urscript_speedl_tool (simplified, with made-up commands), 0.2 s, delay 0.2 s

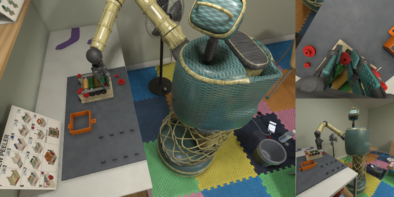R -318 845 747, 0 100 0, -82 0 -58, 22. Base. Camera 1012, -3 81 59, 100 4 0

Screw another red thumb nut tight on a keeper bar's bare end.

speedl(in_tool([0.005, -0.021, 0.014, -0.02, 0.00, -0.20]), a=5)
rq_move(225)
set_base([0.000, 0.000, 0.00])
